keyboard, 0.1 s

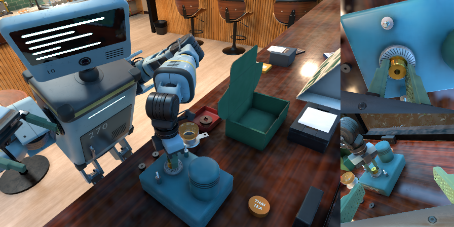R -347 328 365, 89 42 -15, -19 7 -98, 110. L -58 533 466, 0 100 -1, 40 -1 -92, 26. Base. Camera 650, -7 60 80, 99 12 0

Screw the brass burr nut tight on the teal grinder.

L> e10 x11
